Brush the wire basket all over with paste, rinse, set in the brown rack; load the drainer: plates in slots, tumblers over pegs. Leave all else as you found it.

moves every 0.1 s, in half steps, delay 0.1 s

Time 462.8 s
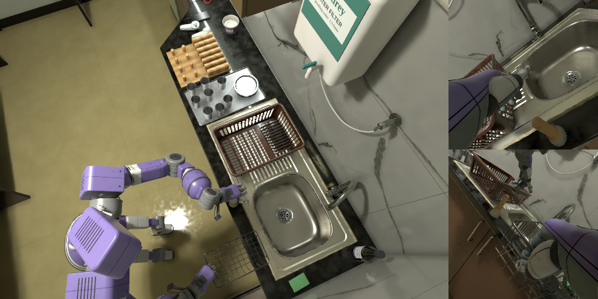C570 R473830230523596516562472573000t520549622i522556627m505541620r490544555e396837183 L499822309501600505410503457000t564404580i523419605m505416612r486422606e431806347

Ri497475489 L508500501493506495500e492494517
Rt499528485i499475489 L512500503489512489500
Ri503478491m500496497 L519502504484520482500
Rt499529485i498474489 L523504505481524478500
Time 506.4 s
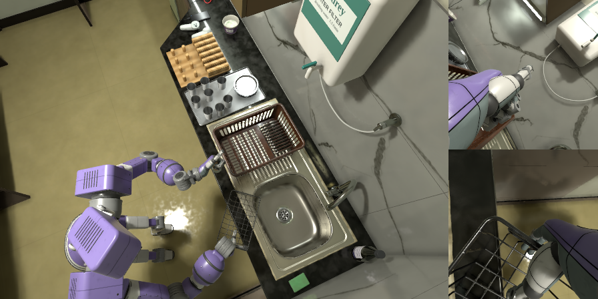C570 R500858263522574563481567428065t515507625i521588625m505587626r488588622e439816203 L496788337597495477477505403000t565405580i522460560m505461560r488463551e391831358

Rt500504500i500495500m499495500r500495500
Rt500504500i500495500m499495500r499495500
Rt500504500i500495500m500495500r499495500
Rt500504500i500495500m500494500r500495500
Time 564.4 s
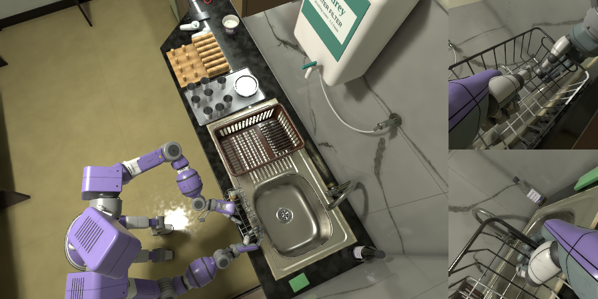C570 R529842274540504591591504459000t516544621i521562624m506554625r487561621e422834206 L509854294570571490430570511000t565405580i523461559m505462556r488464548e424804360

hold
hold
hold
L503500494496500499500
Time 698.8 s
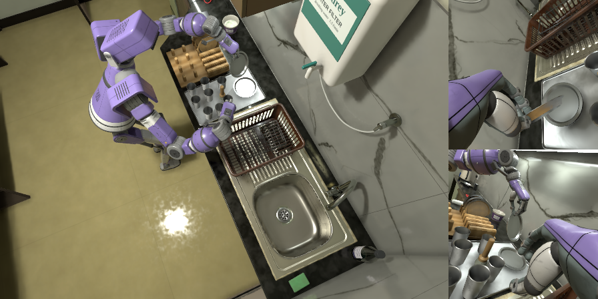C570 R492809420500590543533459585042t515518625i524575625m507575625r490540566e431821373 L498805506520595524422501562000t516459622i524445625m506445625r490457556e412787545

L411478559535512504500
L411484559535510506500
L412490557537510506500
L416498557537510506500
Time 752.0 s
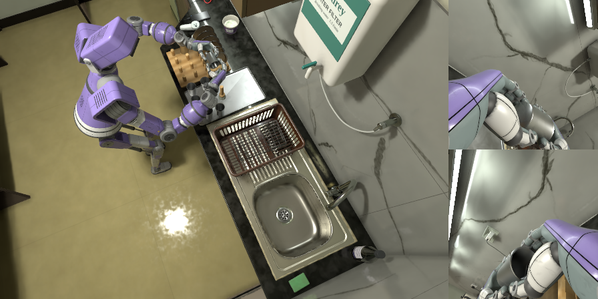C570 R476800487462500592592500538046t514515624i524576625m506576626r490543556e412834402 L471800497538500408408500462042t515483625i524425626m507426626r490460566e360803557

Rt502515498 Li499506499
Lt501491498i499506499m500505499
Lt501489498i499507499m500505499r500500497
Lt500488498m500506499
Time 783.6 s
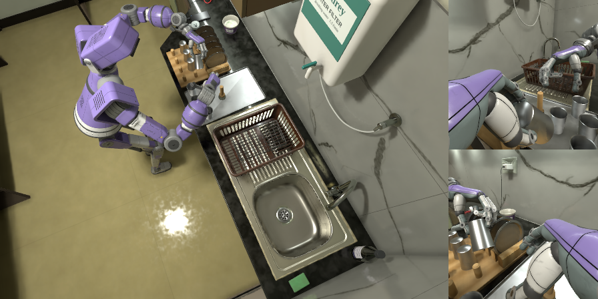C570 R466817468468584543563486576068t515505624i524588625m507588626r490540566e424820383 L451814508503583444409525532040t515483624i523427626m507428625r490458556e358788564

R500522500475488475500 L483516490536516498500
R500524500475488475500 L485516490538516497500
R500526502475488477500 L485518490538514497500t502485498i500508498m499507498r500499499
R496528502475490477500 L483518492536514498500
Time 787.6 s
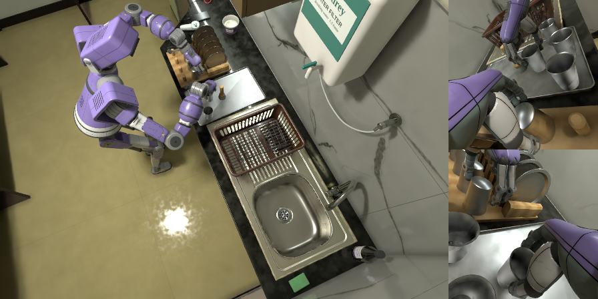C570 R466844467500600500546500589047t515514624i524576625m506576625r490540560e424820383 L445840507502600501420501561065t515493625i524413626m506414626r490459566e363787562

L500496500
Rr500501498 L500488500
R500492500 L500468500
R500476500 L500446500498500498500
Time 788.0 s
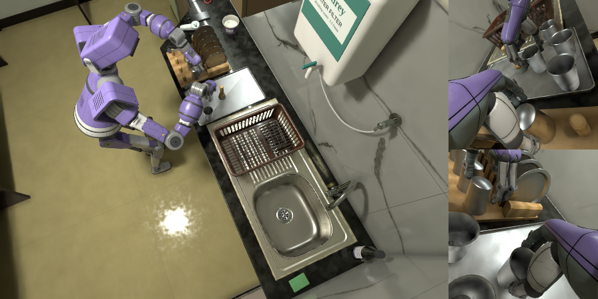C570 R466843467500600500546500589047t515514624i524576625m506576625r490541558e424819383 L445837507502600501421501561065t515493625i524413626m506414626r490459566e363786562

R500452500r500501498 L502440502490496499500
R500428500 L505450505480490500500
R500422500502502502500 L507462509472486501500
R500428500509504507500 L509468509466484500500e481502508
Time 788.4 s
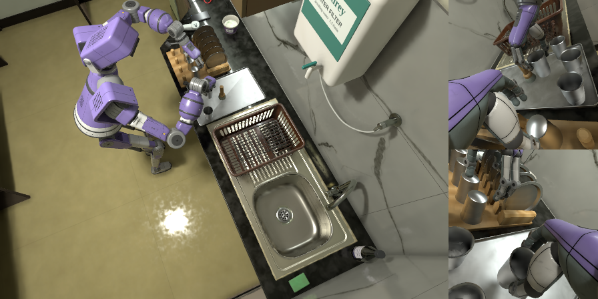C570 R466830467500600501546499589047t515514624i524576625m506576625r490542556e428815385 L446826507502599488417508555065t515493625i524413625m506414626r490459566e361783564

R502446500516504512500 L509470511464484500500e479504509
R504464500524506517500 L511472511466484500500e479508507
R504478501529508523500 L512474513466482500500e480510504
R504486501529510523500 L512474515466482500500
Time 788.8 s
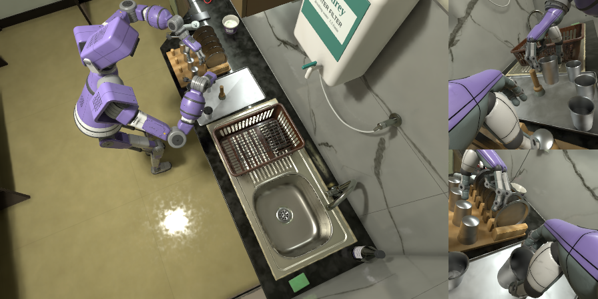C570 R466821468488598517551491586047t515514624i524576625m506576625r490542556e428815384 L448820508505593463411521540065t515493625i524413625m506414626r490459566e356785565

R504486503531510522500 L514474516464482500500
R503484506531510524500 L514474516464480502500
R503486508529510525500 L514478516466480502500
R503486508529510523500 L516478516466482502500
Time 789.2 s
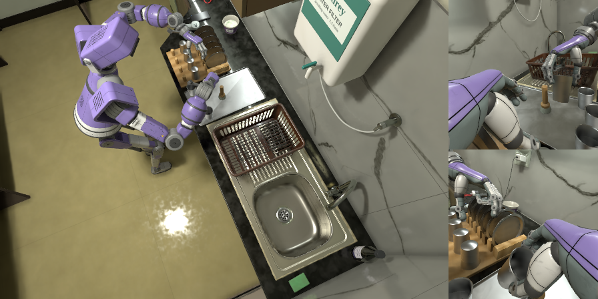C570 R467817470474588540559482578047t515514624i524576625m506576625r490542556e424819383 L451814511511580441406527521065t515493625i524413625m506414626r490459566e353788566

R501488510529510523500 L516480514466482502500
R501488512529510525500 L516480514466482504500
R502486516527512527500 L516480514464482504500
R504486518527512525500 L518482512464484504500
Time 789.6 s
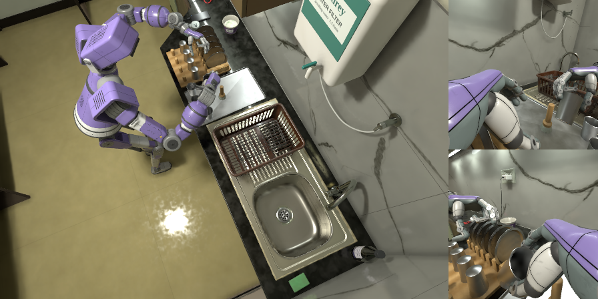C570 R467814473463571560569478569047t515514624i524576625m506576625r490542556e420824385 L455808514518563424404527501065t515493625i524413625m506414626r490459566e351792565

R504488518527512525500 L517484510464484504500
R504488518525512527500t502516498m500493499r500501500 L517486508464484504500
R506486519525512527500 L517488504465484506500
R509486521525512527500 L516488502465486506500e500514496
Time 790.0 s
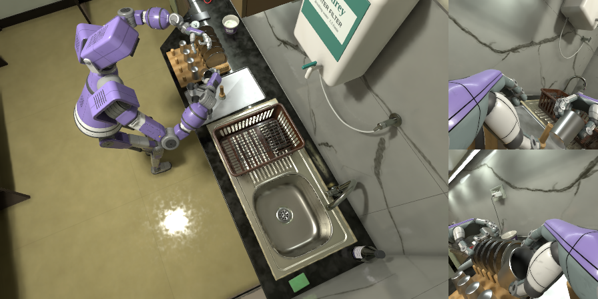C570 R468810478457550576579480558047t515514625i524576625m506576625r490543556e416829390 L459805515525542413404521483065t515493625i524413625m506414626r490459566e351796564

R511486521525512527500 L516490500462486505500e499516494
R511484521525512527500 L514492498462486505500e499522492
R515482520524512527500 L513492494465488506500e501526488
R519482520524510529500 L513494490465488506500e502528486
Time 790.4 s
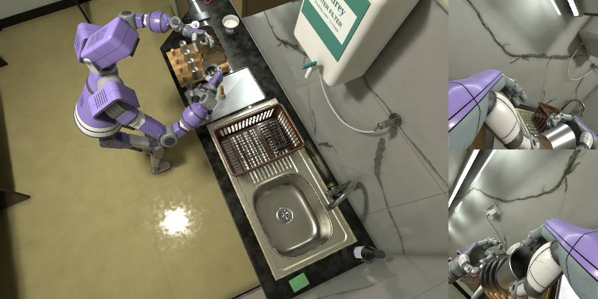C570 R470806483457526586587487547047t515514625i524576625m506576626r490543556e413833396 L463802514532519407405510469065t515493625i524413625m506414626r490459566e351800562

R520480518524510529500 L516494484466490504500e506526485
R522482515522512528500 L517498472472492503500
R518484512517510522500 L519498461482494502500
R513488506510506513500 L522498451
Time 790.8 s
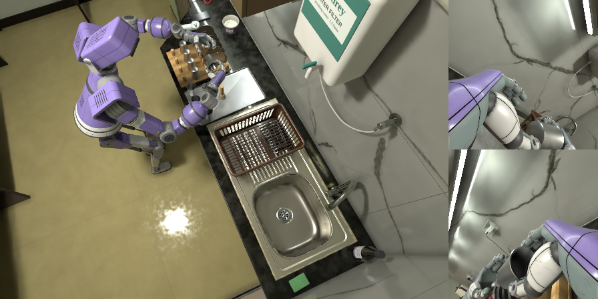C570 R475801486461503592592498539047t515514625i524576625m506576626r490543556e411834402 L466800509538501407407500462065t515493625i524413625m506414626r490459566e353805559

R506494503505504505500 L522500451
R502498502502502502500 L518500453
R500500500 L514500464
L509500475
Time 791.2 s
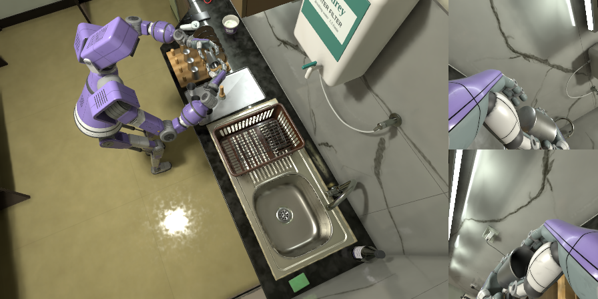C570 R476800487462500593593500538047t515514625i524576625m506576626r490543556e411834403 L471800499538500408408500462065t515493625i524413625m506414626r490459566e359803557

L506500487
L501500494
hold
hold
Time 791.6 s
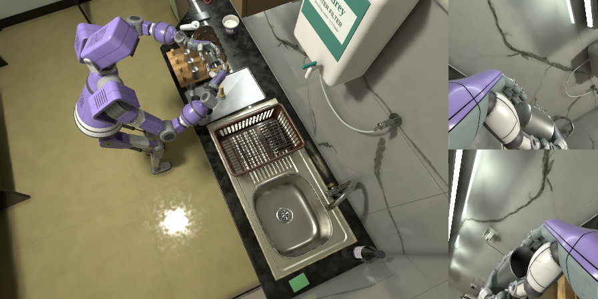C570 R476800487462500593593500538047t515514625i524576625m506576626r490543556e411834403 L471800497538500408408500462065t515493625i524413625m506414626r490459566e361803557

hold
Lt500495500i500505500m500506500
Lt500490500i500511500m500511500
Lt500489500i500512500m500512500
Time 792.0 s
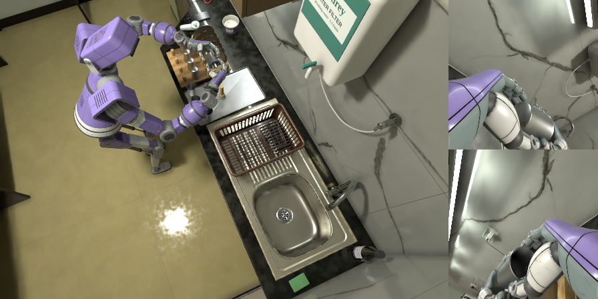C570 R476800487462500593593500538047t515514625i524576625m506576626r490543556e411834403 L471800497538500408408500462056t515489625i524418626m506418626r490459566e361803557

Lt500490500i499512500m500512500
Lt500490500i499506500m500506500
Lt500501500i500502500m500501500
Lt500496499i500502499m500503498
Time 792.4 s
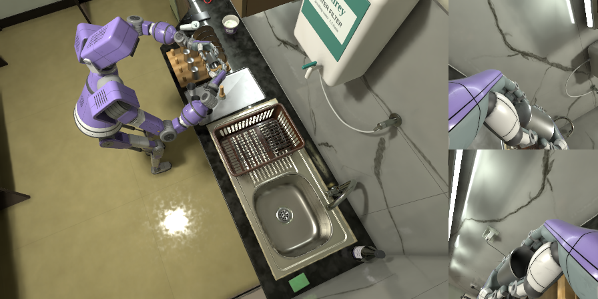C570 R476800486462500593593500538047t515514625i524576625m506576626r490543556e411834402 L471800497538500408408500462042t515483625i524426626m506426626r490459566e360803557

Lt501490498i500505499m500506498r500500497
Lt501485497i499506498m500508497
Li499506499m500507498
Lt500485497i499508499m500509498r500500497
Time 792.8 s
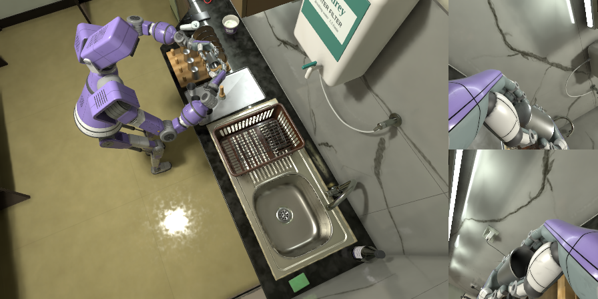C570 R476800487462500592592500538047t515514625i524576625m506576626r490543556e411834403 L471800497538500408408500462040t515482624i524427625m506427625r490459563e361803557

hold
Lr500500497
Lr500499497
hold
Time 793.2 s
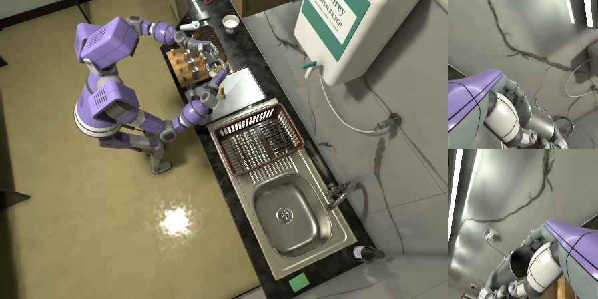C570 R476800487462500593593500538047t515514625i524576625m506576626r490543556e411834403 L471800497538500408408500462040t515482624i524428626m506427626r490459560e361803557

L500500500
Lr500499498
hold
hold
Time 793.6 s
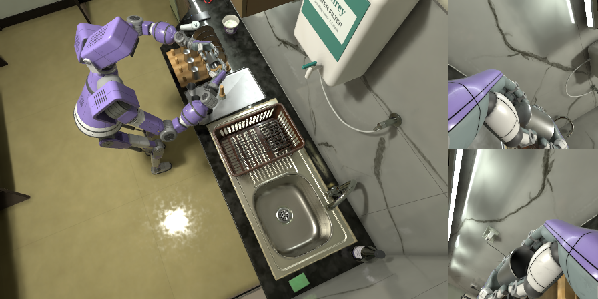C570 R476800487462500593593500538047t515514625i524576625m506576626r490543556e411834403 L471800497538500408408500462040t515482624i524428626m506427626r490458557e361803557

Lr500499498
hold
hold
Rt500508499i499496499m500496499
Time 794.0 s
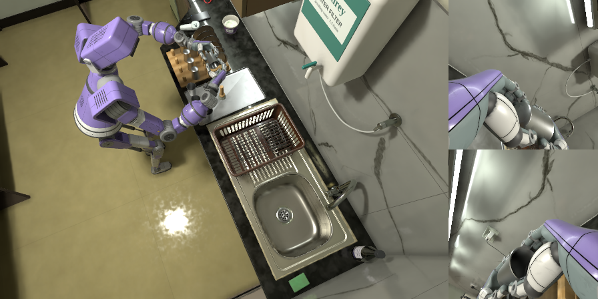C570 R476800487462500593593500538047t515514625i524576625m506576626r490543556e411834403 L471800497538500408408500462040t515482624i524428626m506427626r490457555e361803557

Rt501500500i500499500m500499500
Rt500499500i500501500m500501500
Rt500499500i500502500m500502500
Rt500499500i500503500m500503500
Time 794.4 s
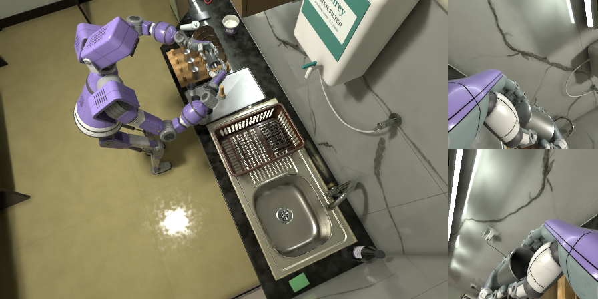C570 R476800487462500593593500538050t515512625i524577625m506577626r490543556e411834403 L471800497538500408408500462040t515483624i524428626m506427626r490457555e361803557

Rt500498500i500503500m500503500
Rt500492500i500509500m500509500r500498504
Ri500509500m500510500r500499505
Rt500495500m500508500r500499506
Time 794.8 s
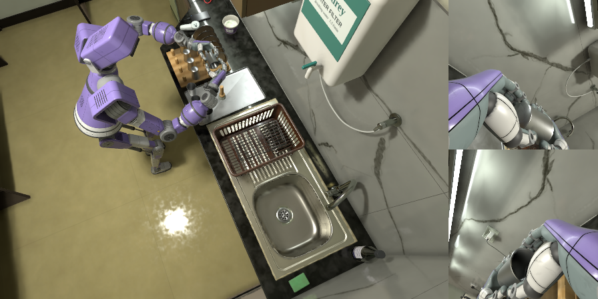C570 R476800487462500593593500538064t515506625i524585625m506585626r490542559e411834403 L471800497538500408408500462040t515483624i524428626m506427626r490457555e361803557

Rt500499500r500499506
Rr500499505
Rr500499504
R500500498
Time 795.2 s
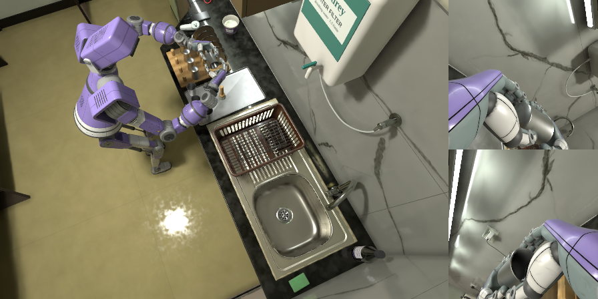C570 R476800487462500593593500538068t515505625i524588625m506589626r490541565e411834403 L471800497538500408408500462040t515483624i524428626m506427626r490457555e361803557

R503500494 L500500502
R508500481 L495500511t502485498
R512500466 L485502524502500498500
R505504457496500497500 L464508535507502493500
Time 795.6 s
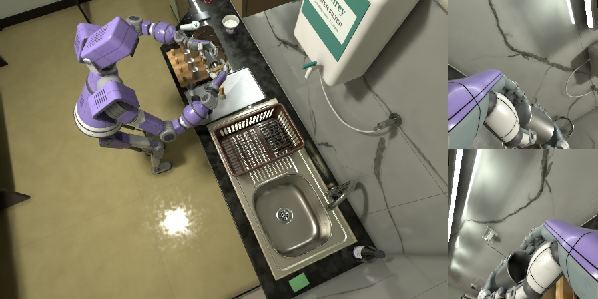C570 R477800483462500593593500538068t515505625i524588625m506589626r490540566e412834400 L470800500538500408408500462040t515483624i524428626m506427626r490457555e358804558

R488508455487500492500 L438518540514502486500
R473510457482498484500 L416524539520502481500e413546501
R463514462477498481500 L404528536525504477500e405544496
R463516464475496479500e487500457 L404528536529506474500
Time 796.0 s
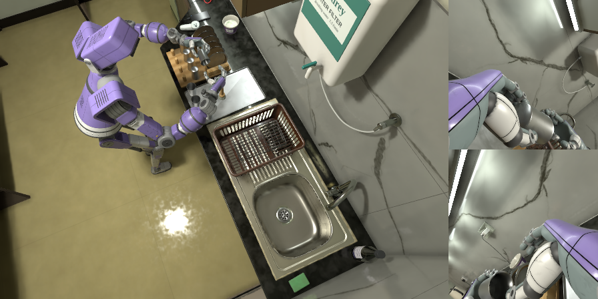C570 R473803473463515591592495538068t515505625i524588625m506589626r490540566e410834391 L454805508537509408408517465040t515483625i524428626m506427626r490457555e341812558

R466516466475494477500 L406526538531508476500
R472518467475492477500 L408524538532510480500
R476518467473490479500 L412520539534514482500
R482518468473490479500 L420516540534514484500
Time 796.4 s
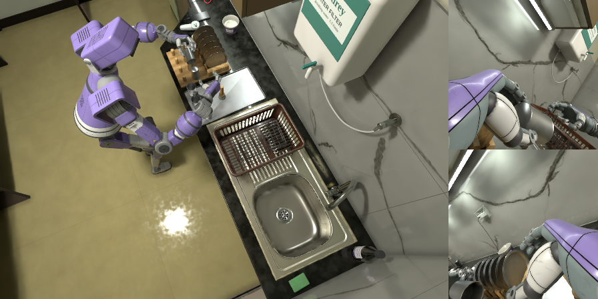C570 R466807466463539584589488545068t515505625i524588625m506589626r490540566e408832381 L434811517534526409411539478040t515483625i524428626m506427626r490457555e323815557

R486518469475490481500 L428512541533514488500
R490518471475488481500 L435508542535516492500e458460517
R492518471473488481500 L443506541535516494500e468454520
R495518472473488481500 L451504540536516496500e478452521
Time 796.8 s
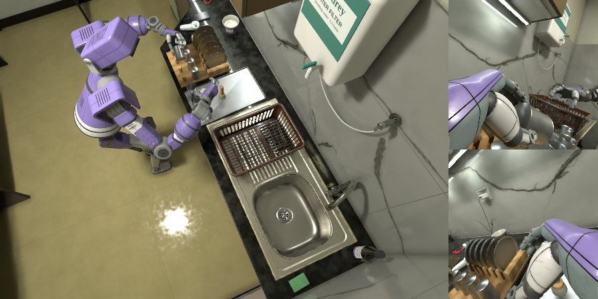C570 R464812459463559572583485554068t515505625i524588625m506589626r490540566e410828374 L419814526527546416413549498040t516483625i524428626m506427626r490457555e313808560

R499518474475486481500 L458502539536516500500
R501516474475486481500 L466500538536516502500
R501518474475488481500 L472500536535516504500
R501518476473488479500 L476498535537514506500
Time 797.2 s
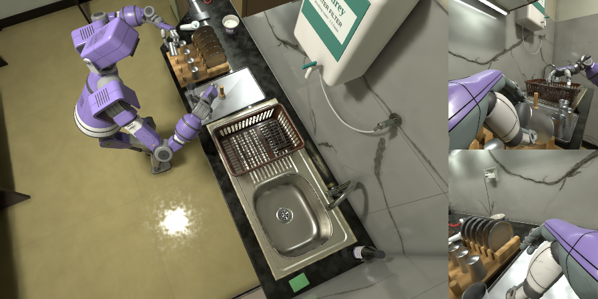C570 R464817452467576556575485565068t515505625i524588625m506589626r490540566e412823369 L411815535518568429414546522040t516483625i524428626m506427626r490457555e311797564

R501518478473488481500 L482500530537512506500
R501518478475488481500 L485500528537512506500
R503518475475488481500 L489502526537512508500
R503518475473488481500 L493504523537512508500
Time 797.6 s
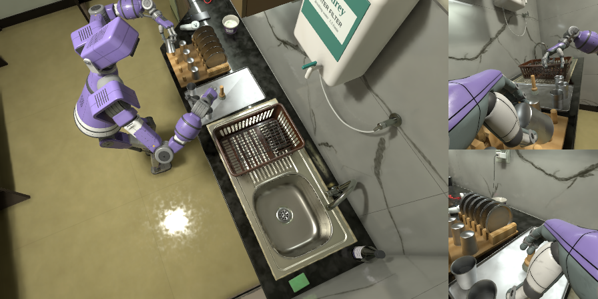C570 R464821447475589537567488574068t515505625i524588625m506589626r490540566e415818366 L407816542509585449415533541040t516483625i524428626m506427626r490457555e312790567

R503520477473488479500 L495508521537512506500
R502520480475490479500 L496510519537510506500
R502520480475490481500 L496512517537508506500
R502518480475490481500 L497516512537508504500t500484497
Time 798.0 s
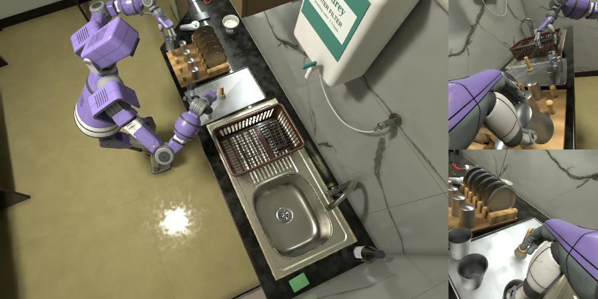C570 R465826441487598517559494581068t515505625i524588625m506589626r490540566e416815362 L406819547502597474417516554040t516483625i524428626m506428626r490457555e315787568

R500518480475492481500 L499520508538508501500
R500516484480494482500 L499518506532508502500
R499512488484496488500 L499514504522504501500
R499508494491496493500 L498508502514502500500
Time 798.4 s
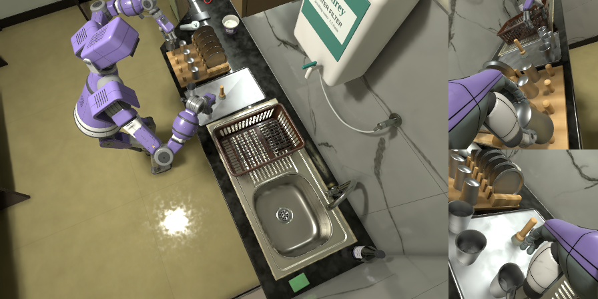C570 R465830437499600502554499584068t515505625i524588625m506589626r490540566e416812360 L406822549500600497420502560040t515483624i524428626m506427626r490457555e316787568

hold
L500500500
hold
hold
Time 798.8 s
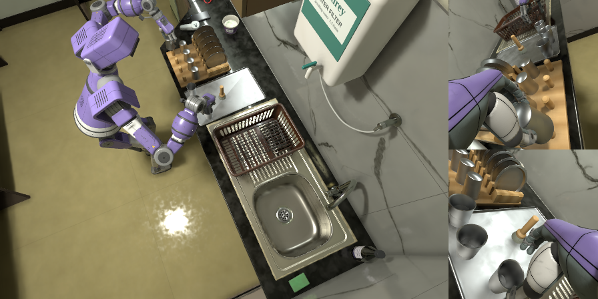C570 R466830437500600500553500585068t515505625i524588625m506589626r490540566e416812360 L406823550500600500420500561040t515483624i524428626m506427626r490457555e316787568

R500508500 L502514498502500498500
R500520500 L501528496501500496500
R500534500 L501544496501500496500
R502544500 L502556498
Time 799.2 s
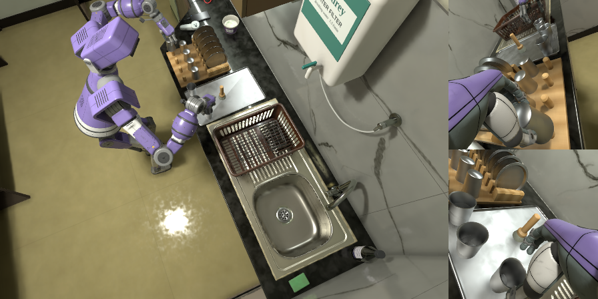C570 R466834437500600500553500585068t515505625i524588625m506589626r490540566e414814360 L406829549502600501420501561040t515483624i524428626m506427626r490457555e314787568

R502548500 L502560498502500498500
R500544500 L500554498
R500530500 L500538500
R500516500 L500522500
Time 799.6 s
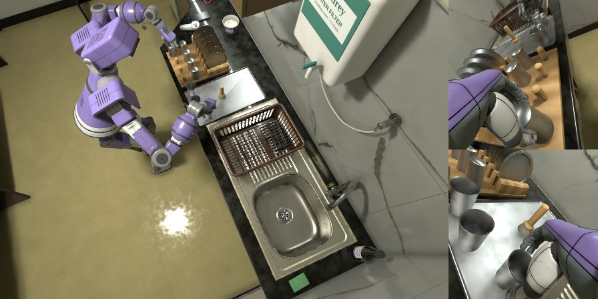C570 R466843437500600500553500585068t515505625i524588625m506589626r490540566e411816359 L406840549503600502421502561040t515483624i524428626m506427626r490457555e314791567

R500508500
L500502500
hold
hold
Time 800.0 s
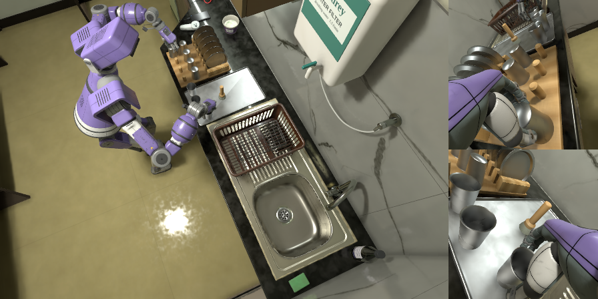C570 R466844437500600500553500585068t515505625i524588625m506589626r490540566e411817359 L406841549503600502420501561040t515483624i524428626m506427626r490457555e314791567

Rt500505500i500494500m500494500 Lt500492499i500504499m500504499
Rt500510500i500489500m500489500 Lt500501500i500501500m500501500
Rt500511500i500488500m500488500 Li500499500m500499500
Rt500510500i500489500m500488500 Lt500501500i500498500m500498500
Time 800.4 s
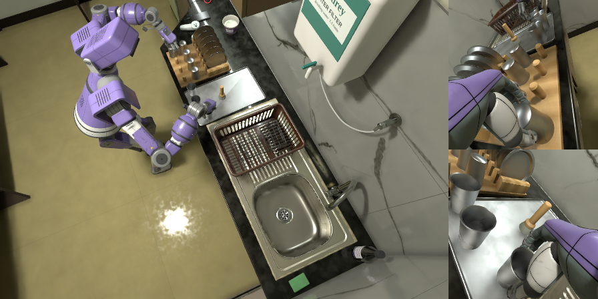C570 R466844437500600500553500585051t515513625i524579625m506579626r490540566e411817359 L406841549503600502420501561043t515485625i524428626m506427626r490457555e314791567

Rt500509500i500495500m500494500 Lt500501500i500497500m500497500
Rt500501500i500499500m500499499 Lt500502500i500497500m500497500
Rt501508499i500498499m500498498r500500498 Lt500507500i500490500m500491500r500502504
Rt501513498i499495499m500494498r500500497 Lt500508500i500488500m500489500r500503506
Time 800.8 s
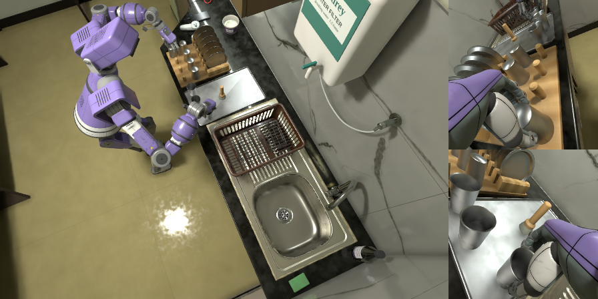C570 R466844437500600500553500585048t515513625i524577626m506577625r490540566e411817359 L406841549503600502420501561049t515487625i524423626m506422626r490457556e314791567

Rt501514498i499494499 Lt500506500r500503507
Rt501515498i499491499m500491498r500500497 Lr500501506
Rr500500497 Lr500500505
hold
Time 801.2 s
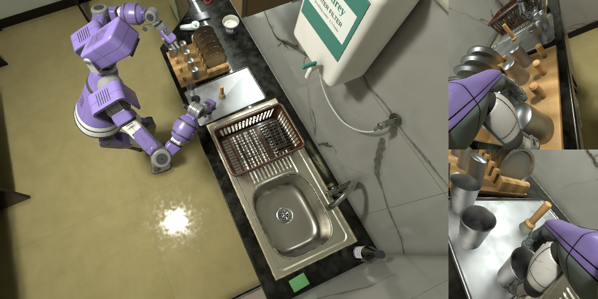C570 R466844437500600500553500585046t515515625i524576625m507576625r490540562e411817359 L406841549503600502420501561065t515493625i524413626m506413626r490460564e314791567

Rr500500497
hold
Rr500501497 L500494500
L500486500
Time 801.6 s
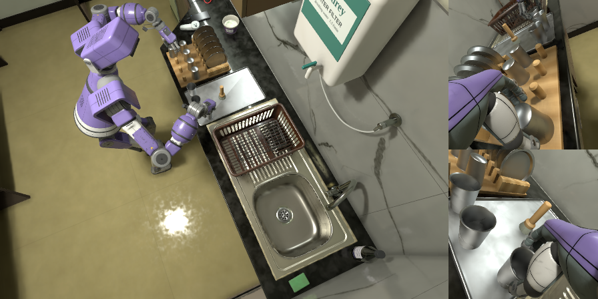C570 R466844437500600500553500585046t515515625i524576625m507576625r490541559e411817359 L406840549503600502420501561065t515493625i524413626m506413626r490460566e314791567

R500492500 L500470500498500500500
R500476500t500515498r500501498 L502448500
R500454500 L506438499492496501500
R500430500 L511444495480490504500e515494504
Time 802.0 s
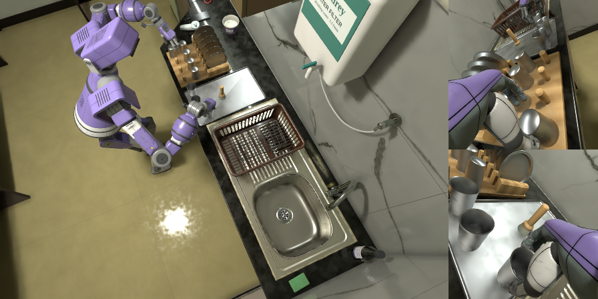C570 R466839437500600500554500584046t515515625i524576625m507576625r490542556e413815359 L407831549503600499420503560065t515493625i524413626m506413626r490460566e315789568

R500422502502502502500e528482511 L517458492470486506500
R502426504507502505500 L523464491466484506500
R503446508514504512500 L527470491466482506500
R505464509523508519500 L529470488466482504500
